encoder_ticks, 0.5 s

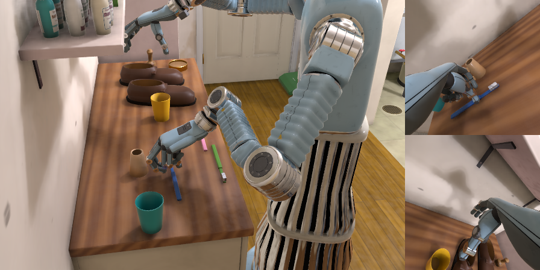R joints 65 48 -44 113 39 -91 63, 584 -91 262, 0 0 -100, 100 0 0, 108, tips 16 23 126, 25 155 127, 7 155 127, -11 156 122, -28 156 103. L joints 22 51 -47 130 4 -94 85, 434 204 36, -6 -2 -100, -92 -40 6, 28, tips 16 -67 126, 25 -111 128, 7 -111 127, -9 -63 72, -21 -61 63. Torso joints 461. Camera 172 1079 740, 16 -82 -55, -98 -19 0
2787,2596,1553,3333,2489,1015,2765,108,16,23,126,25,155,127,7,155,127,-11,156,122,-28,156,103,2300,2633,1514,3530,2091,975,3011,28,16,-67,126,25,-111,128,7,-111,127,-9,-63,72,-21,-61,63,461

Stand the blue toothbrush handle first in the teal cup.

2787,2596,1552,3332,2488,1015,2764,108,16,23,126,25,155,127,7,155,127,-11,156,122,-28,156,103,2273,2655,1518,3534,2083,1002,3018,27,16,-67,126,25,-111,127,7,-112,127,-9,-63,72,-20,-61,63,461
